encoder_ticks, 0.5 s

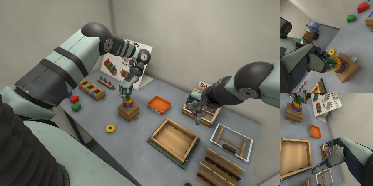R joints 134 36 55 120 42 1 -40, 481 -93 202, 0 0 -100, 83 56 -1, 81, tips 13 -11 103, 20 89 104, 5 90 105, -8 34 56. L joints 118 -2 -13 64 -64 -91 -138, 480 221 142, -1 -1 -100, 97 -24 -1, 23, tips 13 -21 105, 18 -57 106, 3 -56 105, -10 -58 102. Torso joints 756. Base. Camera 81 -111 577, 65 42 -63, 54 -84 0
3575,2458,2671,3408,2522,2055,1591,81,13,-11,103,20,89,104,5,90,105,-8,34,56,3392,2023,1903,2776,1322,1017,473,23,13,-21,105,18,-57,106,3,-56,105,-10,-58,102,756,0,0,2048

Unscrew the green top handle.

3576,2459,2671,3409,2522,2056,1591,81,13,-10,103,19,89,104,5,90,105,-8,34,56,3419,2181,2055,2830,1534,1055,655,3,15,-42,98,17,-45,103,3,-50,103,-10,-52,102,756,0,0,2048
